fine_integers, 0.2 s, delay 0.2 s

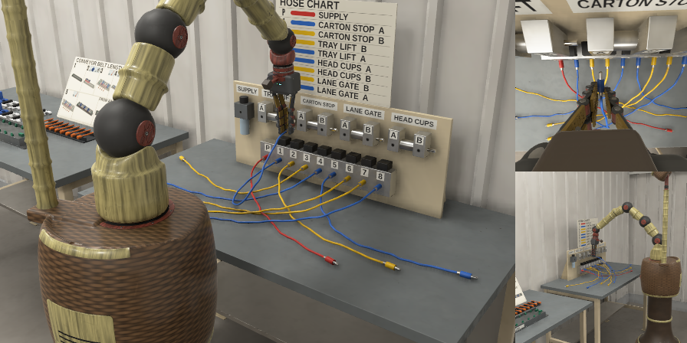R 716 -113 228, 8 -3 -100, -25 -97 1, 13. Base. Camera -930 -726 805, 85 37 -38, 39 -92 -2
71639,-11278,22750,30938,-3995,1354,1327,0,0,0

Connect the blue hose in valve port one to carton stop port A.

73436,-11886,22961,30927,-3994,1473,0,-5,-1,-1
